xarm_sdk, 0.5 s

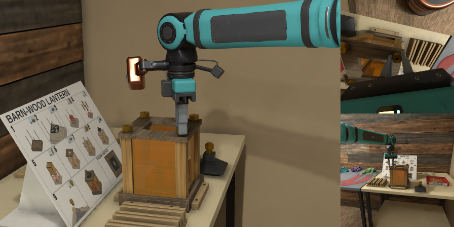R 595 -166 207, 0 0 -100, -55 83 0, 23. Camera 160 847 518, 40 -88 -24, -91 -41 -2
arm.set_servo_cartesian([595.2, -165.8, 207.0, -180.0, 0.2, -146.4])
arm.set_gripper_position(178)

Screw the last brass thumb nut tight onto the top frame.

arm.set_servo_cartesian([594.3, -166.6, 206.6, -180.0, 0.1, -216.7])
arm.set_gripper_position(101)
